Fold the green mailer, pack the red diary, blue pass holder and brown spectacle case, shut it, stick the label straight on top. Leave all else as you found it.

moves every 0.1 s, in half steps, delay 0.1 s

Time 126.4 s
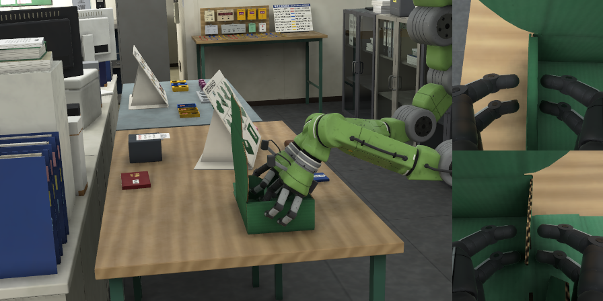C515 R510647679428569493491500600024t519480630i518520631m482517630r482483630e627608710 L518641619444582494490500600025t519522630i518481630m482481630r482524629e626611618

R498458503500500486500t500492500m500519502r500479502 L501422520501502491500t500493500m500504501r500491501e464476507
R502438504500500478500m500506499r500493499 L510438538500500486500m500505500r500495500e455476513
R508434506503500471500t500499500m500498497r500503497e476474493 L514466561502500480500i500503500r500495500e456470521
R510436510504500466500m500494497r500507497 L517498575503500475500t500502500i500501500r500499500
R513442516503500461500r500506498 L514532565503500475500t500500498i500504498m500504498r500496498
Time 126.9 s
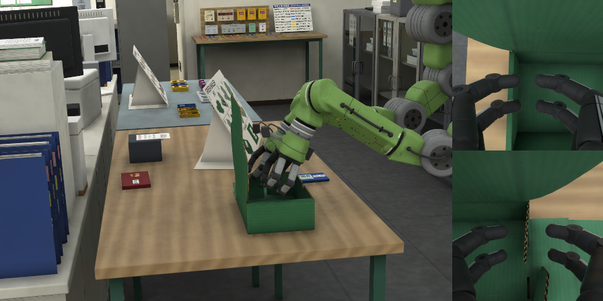C515 R511635680442582494490500600043t519470631i518529631m482533632r482466632e620602708 L519626629454589496491500600015t519515631i518484630m482485630r482518631e618605620

R516448523501500460500 L509558547501500481500t500501500i500501500m500501500r500499500
R518462534497500462500 L507578529501500488500t500498499i500504499m500504499r500496499
R515476545493498464500 L507586515502500494500t500499501i500499501m500498501r500499501
R512490557488496465500 L505574506
R506502565482496466500 L503554502
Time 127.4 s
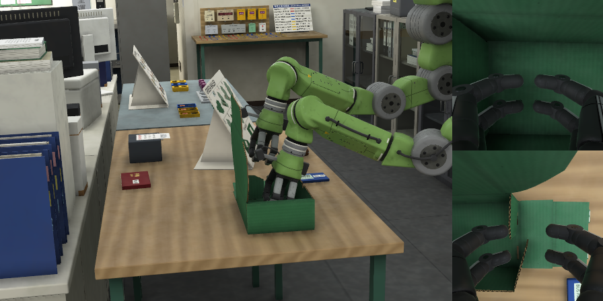C515 R515626689473596492490506599043t519471631i518529631m482530630r482470631e606590707 L521644639466594496491500600012t519515630i518487630m482487630r482515630e615605624

R504508568481496468500 L503542502500500500500
R504512568482496470500 L502534501
R504526568485498475500 L503526499
R500542568491498482500e467484533 Le503508499
R495562564495500489500e478502531 Lm500500503r500502503
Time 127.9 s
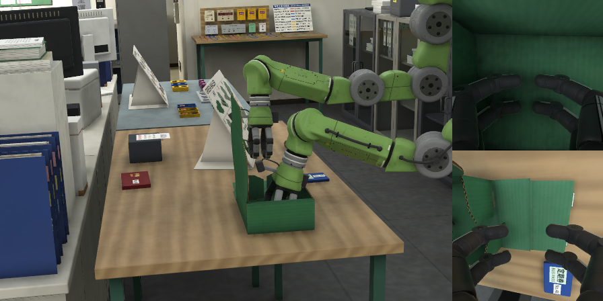C515 R517630707499597476490524597043t519471631i518529631m482530630r482470631e594582717 L521650639465594497491500600013t519515631i518486630m482485628r482514628e616607624

R494570559e489516526 Lm500500504r500502504
R497548537500500500500
R499516512 Lm500500505r500503505
Lm500500505r500503505
Lr500504506
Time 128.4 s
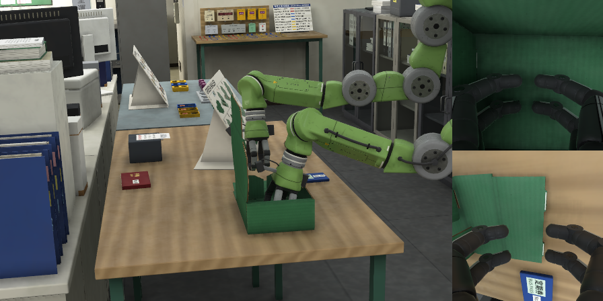C515 R516642717503596474491527596043t519471631i518529631m482530630r482470631e590583722 L521650639466594497491500600013t519515631i518486630m482485629r482514628e615608624

Lm500500506
hold
R497502501 L504526498r500504506
R496502499
Lm500499505r500505505
Lr500505505
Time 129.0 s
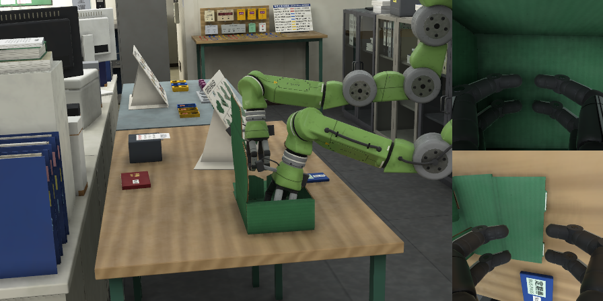C515 R516642717502597474491526596043t519471631i518529631m482530630r482470631e590583722 L521650639466594497491500600013t519515631i518486630m482486630r482514630e615608624

Lr500505506
Lm500498506r500506506
R498514499
R497540498
R496550495
R499540494 Lm500497506r500507506
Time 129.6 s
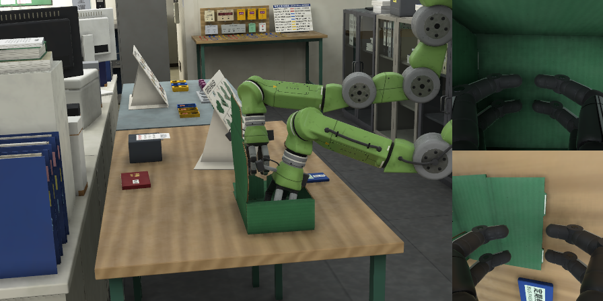C515 R515645717502597474491526596043t519471631i518529631m482530630r482470631e589585722 L521650639466594497491500600013t519515631i518486630m482486630r482514630e615608624

R498522492
R500510486
R502506480 Lm500496506
R503506478
R502506480m500499501 Lr500508506
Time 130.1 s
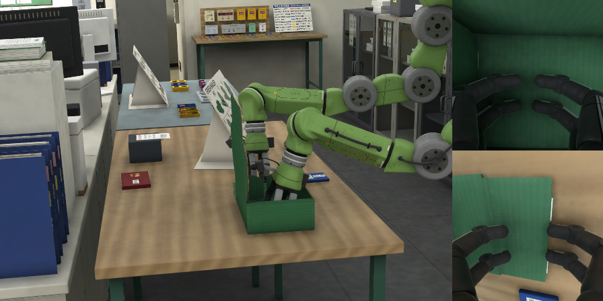C515 R515650714502597475491525596045t519471631i518531630m482531630r482470631e590587721 L521650639466594497491500600013t519515631i518486630m482486630r482514630e615608624

Lm500496505
R501504488494500498500m500495501 Lm500496505r500509506
R502496489489500498500i500494500m500494501
R501490491485500497500m500493500 Lr500510506
R501484491482500498500i500492499m500491499 Lm500495506
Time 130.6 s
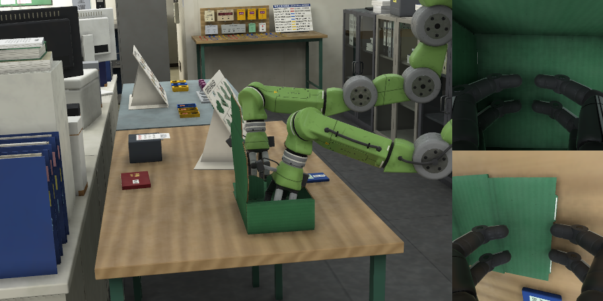C515 R515649713502596473491527596048t519471631i518535632m482535632r482470631e590587721 L521650639466594497491500600013t519515631i518486630m482485630r482513630e615608624

R500478490482500498500i500490498m500490498
R502476487484500499500i500489498m500489498 Lr500511507
R501476484487500498500i500488497m500488497
R502478480i500487497m500487497 Lr500512507
R503476475i500487497m500487497
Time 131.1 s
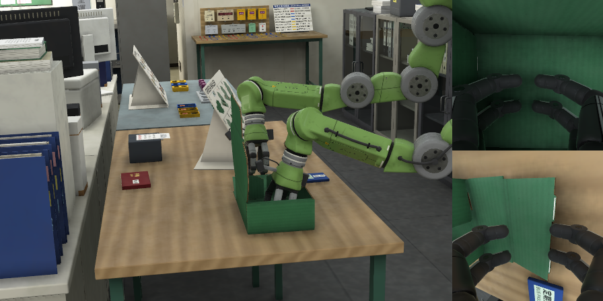C515 R515643713503592460492540591046t519471631i518533632m482534631r482470631e589585724 L521650639466594496491500600013t519515631i518486630m482485630r482513630e615608624

R503476471i500488497m500487498 Lr500513507
R505476465m500488498
R504478459
R503492478499498497500 Lr500514507
R499508512504500498500i500499501m500498502
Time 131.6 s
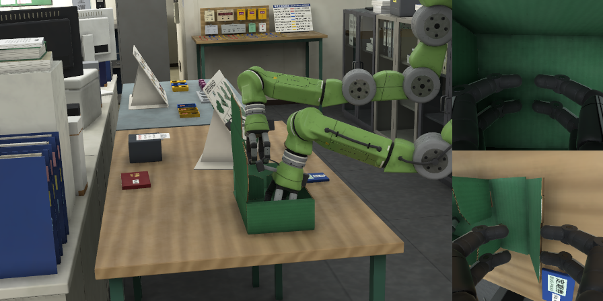C515 R516635707503592460491540591035t519471631i518522627m482522627r482470631e589582722 L521650639466594497491500600013t519515631i518486630m482486630r482514630e615608624

R497526532504500501500i500502502m500501503 Lm500493507
R497538532502500501500i500505502m500505502
R496544527i500507502m500507502 Lm500492507
R496546524i500507502m500507501
R499538509 Lm500491507
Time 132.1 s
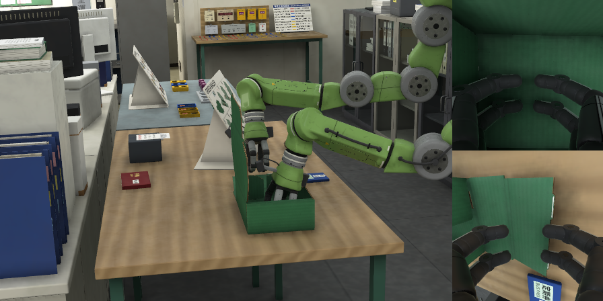C515 R515643714504593462491538592039t519471631i518526630m482526630r482470631e588584724 L521650639466594497491500600013t519515631i518486630m482487630r482515630e615608624

R502526487i500502500m500503500 Lr500513508
R501510474
R501494474 Lm500490507
R501482481503500499500t500506500i500495500m500495500r500505500
R501478488507500500500 Lr500514508
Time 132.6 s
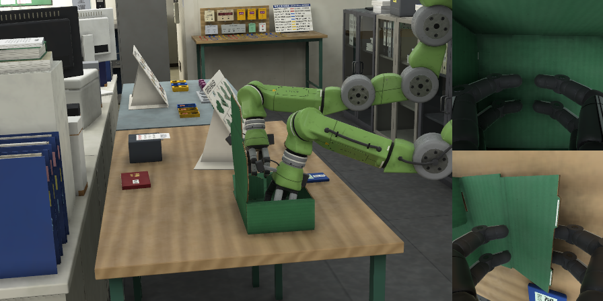C515 R516646711503593463491537592043t519471631i518529631m482529631r482470631e589586723 L521650639466594497491500600013t519515631i518486630m482486630r482515630e615608624

R498478492512500501500m500495500r500505500 Lm500490507
R500482490514500500500t500502500i500495500m500495500r500505500 Lm500490507
R499484487513500502500t500501500i500495500m500495500r500505500 Lm500489508
R500486483512500503500t500501500i500495500m500499500r500505500 Lr500515509
R502488480509502504500t500502500i500501500r500505500
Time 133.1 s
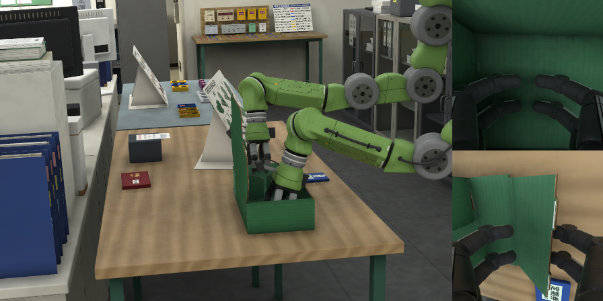C515 R516642709502596472491528596030t519477631i518523631m482523631r482477631e591585719 L521650639466594497491500600013t519515631i518486630m482486630r482514630e615608624

R501486477508502506500t500503500r500505500
R500490476508500506500t500504499r500505500
R501494474512500508500t500504499r500505500 Lm500488508r500516509
R500498476512502511500t500504499r500505500
R501500477514502512500t500503500r500505500
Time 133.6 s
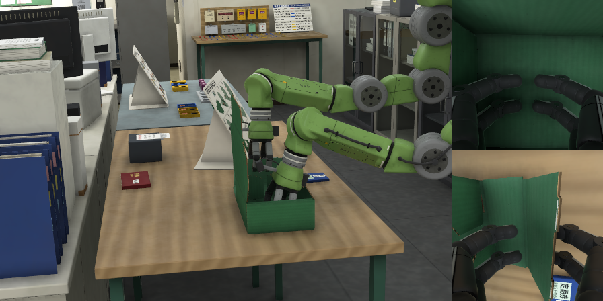C515 R516639704496598481491519598028t519481630i518525631m482525631r482484631e595586715 L521650639466594497491500600013t519515631i518486630m482485630r482514630e615608624

R500502478515500510500r500505500
R501504481513500509500t500502500r500505500 Lr500517509
R501506484510500507500t500502500r500505500
R500506486508500506500r500505500
R500506490507500505500t500502500r500505500 Lm500487508
